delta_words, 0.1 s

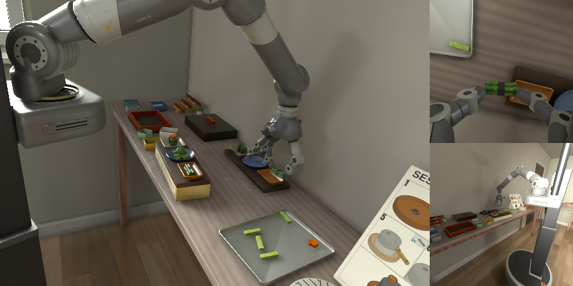R 256 467 913, 4 100 -6, -57 7 82, 49, tips 0 -37 176, 30 114 166, 0 35 178, -30 114 165. Base. Camera 580, 4 40 91, 100 -9 0

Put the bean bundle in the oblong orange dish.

R left 3 down 8 away 49 cw 7 close 15t500503499i500500500m500495499r500499500
